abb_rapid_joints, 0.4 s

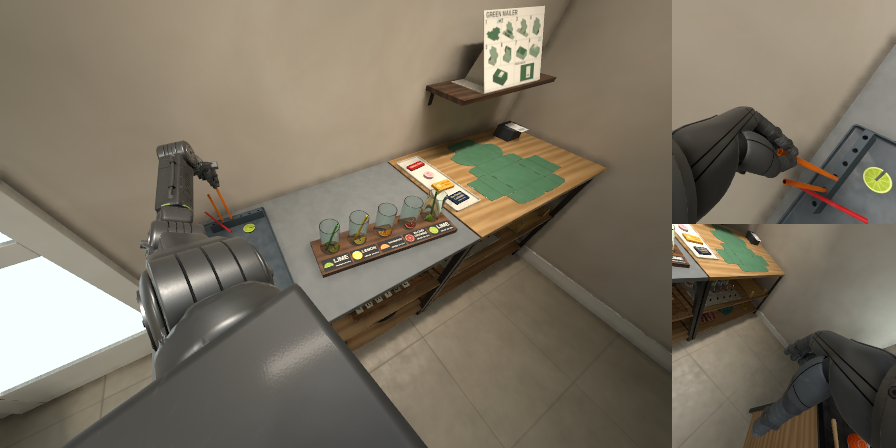R joints 34 121 -28 129 100 -48 28, 387 -389 1311, 0 0 -100, 100 0 0, 81, tips 13 -10 103, 18 89 104, 3 90 105, -11 90 102, -24 88 86. L joints -18 54 70 57 39 -65 -7, 182 827 1083, 1 0 -100, -48 -88 0, 0, tips 13 -34 104, 20 -41 105, 5 -47 105, -8 -34 53, -18 -33 47. Torso joints 917. Base. Head 50 48. Camera 102 62 1585, 43 51 -74, 76 -64 0
T_ROB_R: MoveAbsJ [34.4,121.1,-27.7,128.6,100.1,-48.4,27.6], vmax, fine, tool0;
T_ROB_R: g_MoveTo 80.6;
T_ROB_R: Set_thumb [12.5,-10.4,103.3];
T_ROB_R: Set_index [17.7,89.0,104.3];
T_ROB_R: Set_middle [3.3,89.6,105.3];
T_ROB_R: Set_ring [-10.5,89.9,102.2];
T_ROB_R: Set_little [-23.7,87.8,85.8];
T_ROB_L: MoveAbsJ [-18.5,53.6,70.5,57.3,39.4,-65.5,-7.2], vmax, fine, tool0;
T_ROB_L: g_MoveTo 0.0;
T_ROB_L: Set_thumb [13.0,-33.5,104.3];
T_ROB_L: Set_index [20.3,-40.9,105.1];
T_ROB_L: Set_middle [4.7,-47.0,105.0];
T_ROB_L: Set_ring [-7.9,-33.7,52.6];
T_ROB_L: Set_little [-17.9,-33.4,47.1];
Set_torso [916.9];
Set_base [0.0,0.0,0.0];
Set_head [49.9,48.1];

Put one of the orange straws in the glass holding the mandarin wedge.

T_ROB_R: MoveAbsJ [34.3,121.1,-27.8,128.7,99.9,-48.2,27.8], vmax, fine, tool0;
T_ROB_L: MoveAbsJ [-29.6,49.7,73.6,79.2,44.0,-75.2,2.4], vmax, fine, tool0;
T_ROB_L: Set_thumb [12.9,-38.7,102.9];
T_ROB_L: Set_index [19.5,-38.7,104.3];
T_ROB_L: Set_middle [4.6,-42.8,103.3];
T_ROB_L: Set_ring [-7.9,-34.7,50.8];
T_ROB_L: Set_little [-17.6,-33.3,47.0];
Set_torso [918.1];
Set_base [0.1,0.0,0.0];
